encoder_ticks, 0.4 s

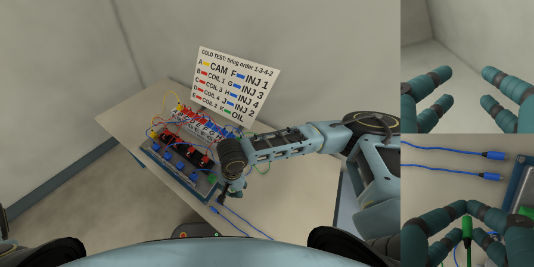R joints 81 39 -104 134 80 -90 36, 264 -123 951, -12 -16 -98, 49 85 -20, 0, tips 19 -5 130, 19 5 130, -19 12 132, -19 -12 131. L joints 20 55 20 115 2 -2 84, 498 410 1521, 65 -13 75, 61 -49 -62, 30, tips 19 23 131, 19 -24 131, -19 -24 131, -19 23 131. Torso joints 777. Base. Head -2 52. Camera 128 -1 1470, 61 -2 -79, -4 -100 0
2974,2493,867,3568,2954,1029,2461,0,19,-5,130,19,5,130,-19,12,132,-19,-12,131,2274,2670,2279,3357,2071,2024,3008,30,19,23,131,19,-24,131,-19,-24,131,-19,23,131,777,0,0,2048,2025,2641

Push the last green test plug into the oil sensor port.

3000,2304,876,3504,2840,979,2678,0,19,3,126,19,-9,122,-19,-8,122,-19,8,122,2272,2671,2280,3358,2072,2025,3009,31,19,23,131,19,-24,131,-19,-23,131,-19,23,131,777,0,0,2048,2026,2641
